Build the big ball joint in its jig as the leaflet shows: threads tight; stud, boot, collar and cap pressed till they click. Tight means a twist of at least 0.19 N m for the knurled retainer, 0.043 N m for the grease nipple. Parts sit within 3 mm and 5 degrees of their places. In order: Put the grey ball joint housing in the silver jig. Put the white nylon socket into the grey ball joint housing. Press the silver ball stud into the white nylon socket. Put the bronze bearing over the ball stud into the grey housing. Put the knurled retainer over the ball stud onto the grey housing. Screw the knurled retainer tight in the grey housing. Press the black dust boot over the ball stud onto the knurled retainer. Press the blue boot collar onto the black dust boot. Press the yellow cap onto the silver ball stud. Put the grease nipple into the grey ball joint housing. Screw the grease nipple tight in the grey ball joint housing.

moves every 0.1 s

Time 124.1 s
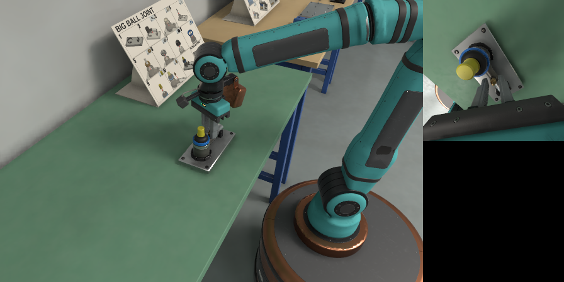C541 R498661444500600500433500574022

R501499500500488500500
R501498500500466500500
R501498500500448500500
R501499500500439500500
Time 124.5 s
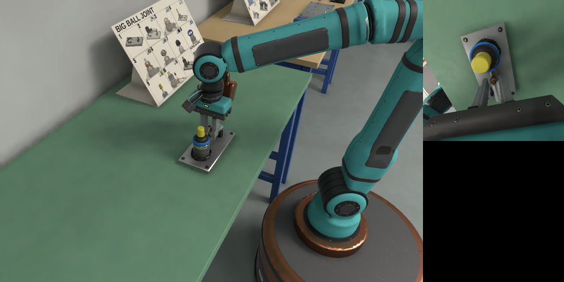C541 R498661444500600500408500538022

R501499500500437500500
R501499500500436501500
R501499500500436501500
R501499500500436501500
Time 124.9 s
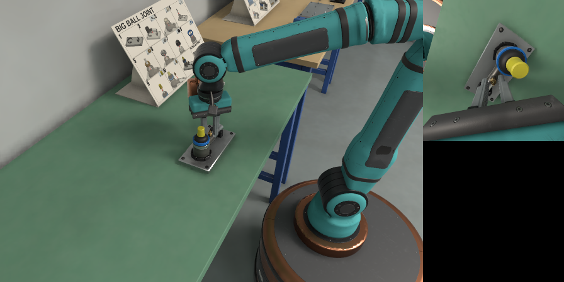C541 R498661444500600500409500460022

R501499500500437501500
R501499500500437501500
R501499500500437501500
R501499500500436500500
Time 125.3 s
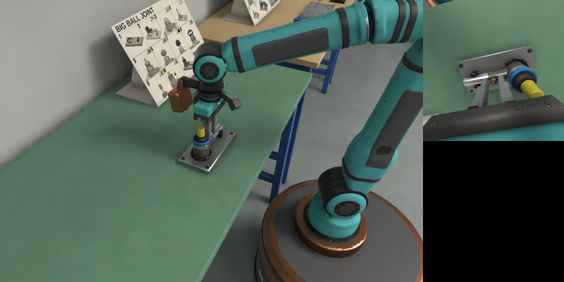C541 R498661444500600500466500406022

R501499500500436500500
R501499500500437500500
R501498500500437501500
R501498500500437501500
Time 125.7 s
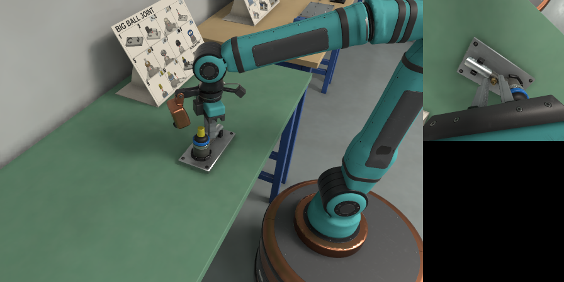C541 R498661444500600500544500410022

R501499500500436500500
R501499500500436500500
R501499499500437500500
R501499499500437500500
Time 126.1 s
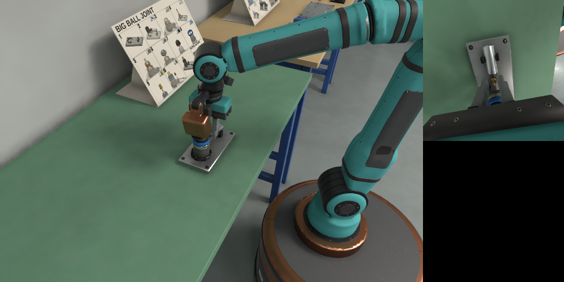C541 R498661444500600500595500469022

R501499500500437500500
R501499500500436500500
R501499500500436500500
R501499500500436500500
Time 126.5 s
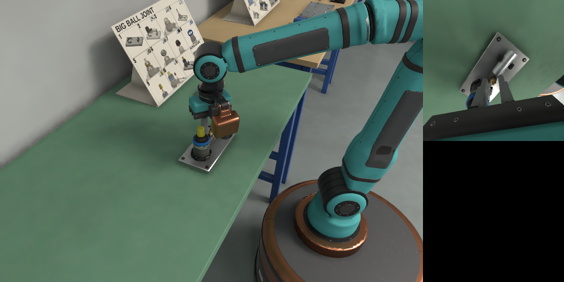C541 R498661444500600500588500548022

R501499500500437500500
R501499500500437500500
R501499500501449500500
R501499500501470500500
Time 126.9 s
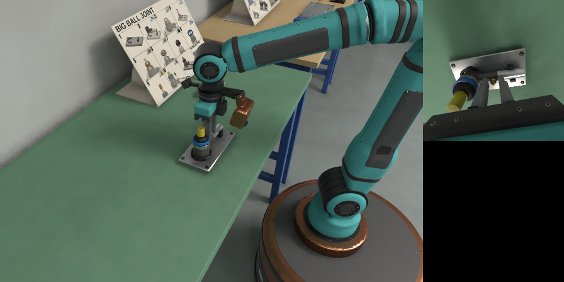C541 R498661444500600500535500594022

hold
R501499500500498500500
R501499500500500500487
hold
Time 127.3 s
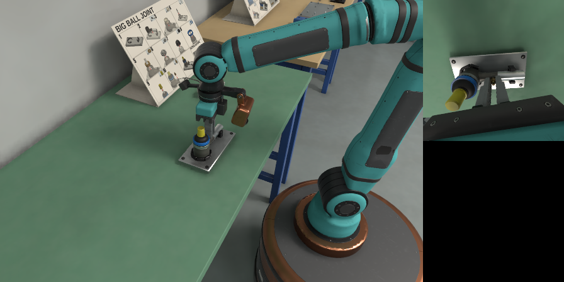C541 R498661444500600500530500595012

hold
R501499500500500500497
R501499500500512500497
R501499500500534500497
R501499500500553500500
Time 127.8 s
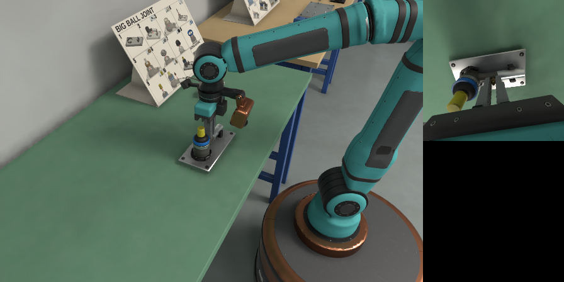C541 R498661444500600500545500589011

R501499500500562500500
R501499500500564500500
R501499500500564500500
R501499500499564501500
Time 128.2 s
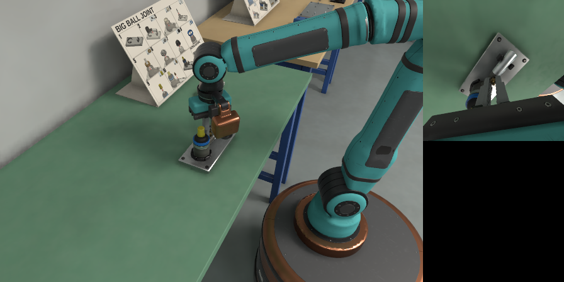C541 R498661444501600500592499540011

R501499500500564501500
R501499500500565500500
R501499500500565500500
R501499500500564500500
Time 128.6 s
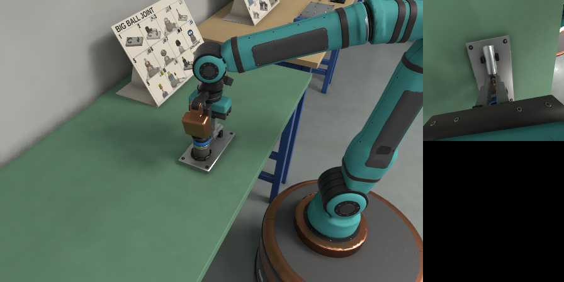C541 R498661444501600500587499451011

R501499500500564501500
R501499500500564500500
R501499500500564500500
R501499500500564500500
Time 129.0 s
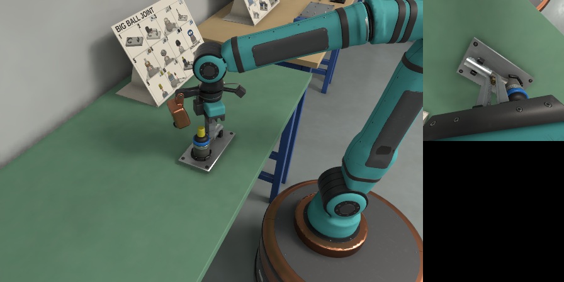C541 R498661444500600500525500403011

R501499500500564500500
R501499500500564500500
R501499500500564500500
R501499500501564500500
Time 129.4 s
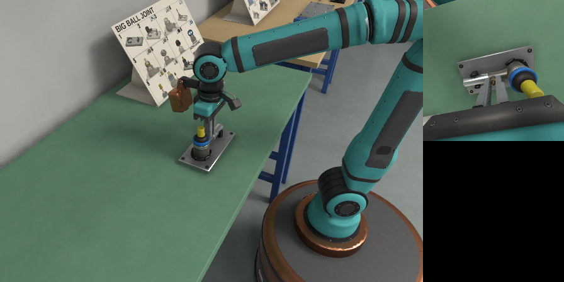C541 R498661444500600499447500415011

R501499500501565500500
R501499500500565500500
R501499500500564500500
R501499500500564500500
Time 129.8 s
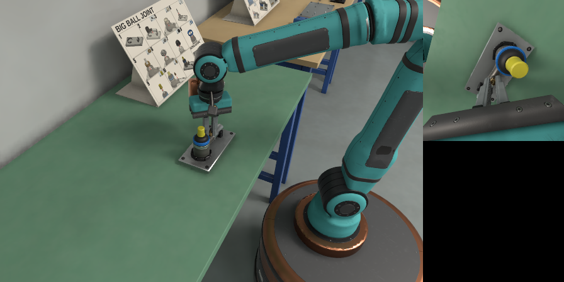C541 R498661444500600500402500481011

R501499499500564499500
R501499499500559500500
R501499500500551500500
R501499500500539500500
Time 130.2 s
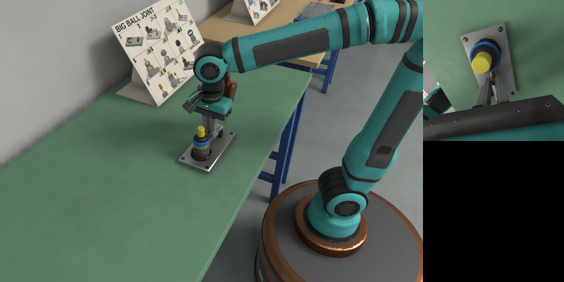C541 R498661444500600500415499553011

R501499500499528499500
R501499500500517500500
R500499500500509500500
hold
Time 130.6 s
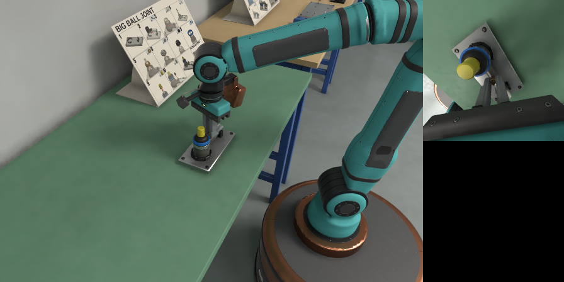C541 R498661444500600500432500573012

hold
hold
R501499500500500501515
hold
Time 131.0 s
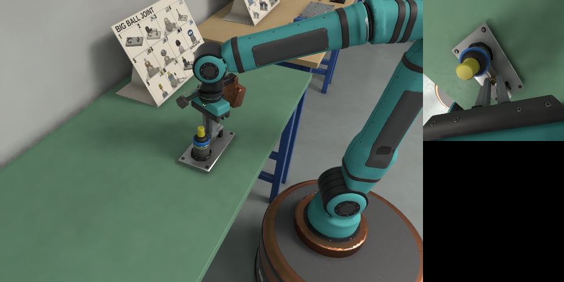C541 R498661444500600500432500574023

hold
R501499499
hold
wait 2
R501492500
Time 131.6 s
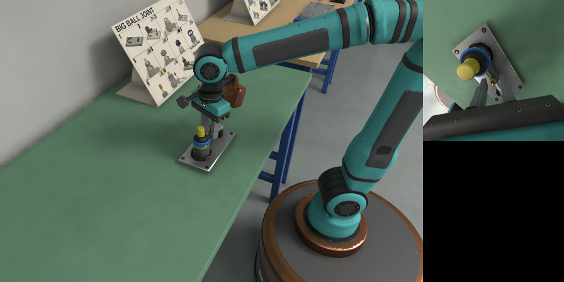C541 R498661444500600500432500574027

R501484500
R501478500
R501475499500498500510
R501471495500493500500
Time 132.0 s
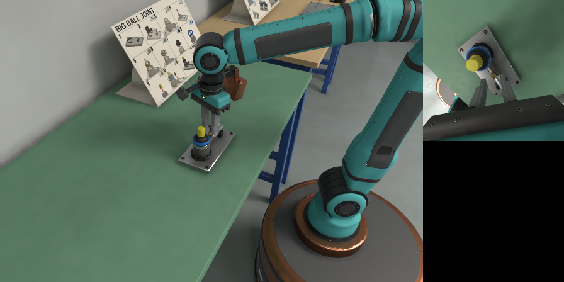C541 R498655444500600500432500573029

R502466490500487500518
R503462486500482500500
R503461483500480500509
R503461481500480500500
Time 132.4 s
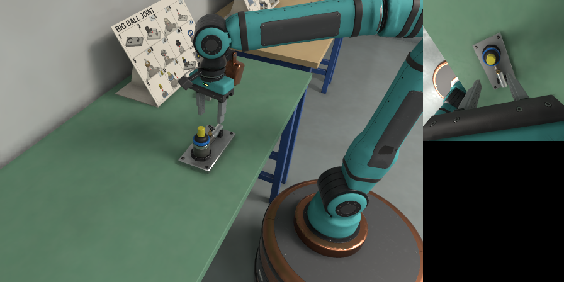C541 R498640439500600500417500556056

R503462481500481500505
R504470483500484500500
R503479486500488500500
R502489491
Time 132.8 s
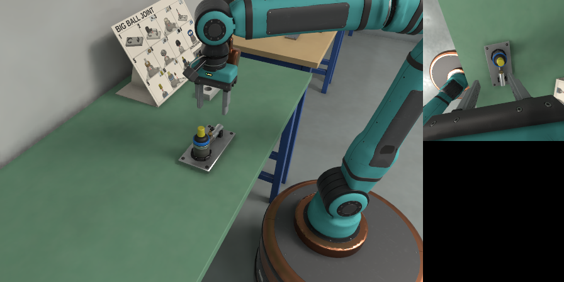C541 R499631433500600501408500539061

R501495496
hold
hold
hold
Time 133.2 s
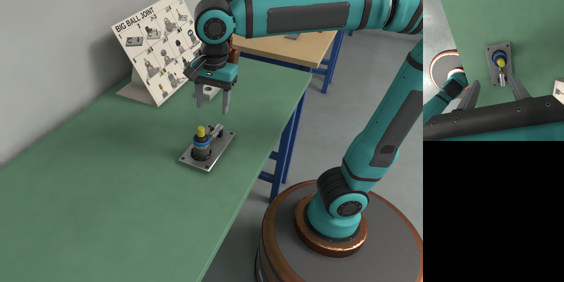C541 R499630432500600501408500539061

hold
hold
hold
hold
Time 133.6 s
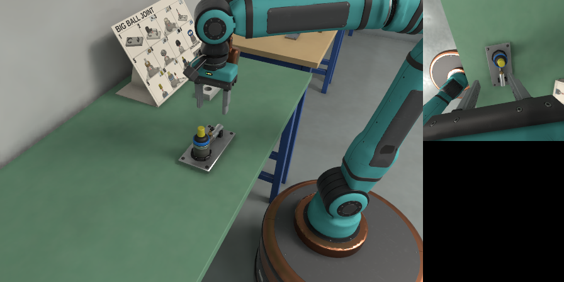C541 R499630432500600500408500539061

done
